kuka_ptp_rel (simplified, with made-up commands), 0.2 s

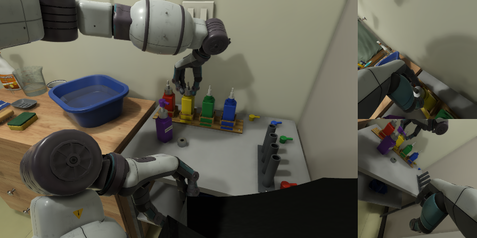R joints 16 -5 -52 138 -67 -115 19, 377 -19 910, 0 -39 -92, 95 -29 12, 50, tips 22 23 154, 30 93 155, 6 93 154. L joints 110 24 -100 75 62 -102 129, 850 159 938, -1 -1 -100, -21 -98 1, 27, tips 21 -30 153, 30 -81 154, 5 -75 155. Torso joints 478. Base. Camera 163 -145 1306, 74 37 -57, 44 -90 -2

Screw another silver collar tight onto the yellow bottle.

R: PTP_REL {A1 -0.03, A2 0.05, A3 0.10, A4 0.03, A5 0.12, A6 0.04, A7 0.02}
R: GRIP(49.9)
L: PTP_REL {A1 1.09, A2 4.98, A3 -1.58, A4 7.96, A5 -5.63, A6 10.72, A7 -15.26}
L: GRIP(11.2)
L: SET_thumb({thumb_x 1.1, thumb_y -8.3, thumb_z -1.8})
L: SET_index({index_x 0.1, index_y 2.5, index_z -0.8})
L: SET_middle({middle_x -0.1, middle_y -1.5, middle_z -0.8})
